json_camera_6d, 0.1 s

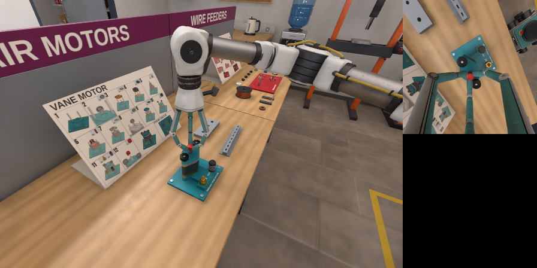R -35 38 595, -3 80 60, 3 60 -80, 13, tips 0 -13 198, 11 7 198, -11 6 199. Base. Camera 1377, 4 -79 -61
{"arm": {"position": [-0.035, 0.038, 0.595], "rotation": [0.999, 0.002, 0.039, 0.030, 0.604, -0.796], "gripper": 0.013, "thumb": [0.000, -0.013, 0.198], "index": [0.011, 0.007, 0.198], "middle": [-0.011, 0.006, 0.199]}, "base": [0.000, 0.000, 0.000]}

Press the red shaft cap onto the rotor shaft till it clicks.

{"arm": {"position": [-0.035, 0.039, 0.596], "rotation": [0.999, 0.003, 0.039, 0.030, 0.604, -0.796], "gripper": 0.000, "thumb": [0.000, -0.002, 0.195], "index": [-0.003, -0.002, 0.193], "middle": [0.005, -0.003, 0.193]}, "base": [0.000, 0.000, 0.000]}
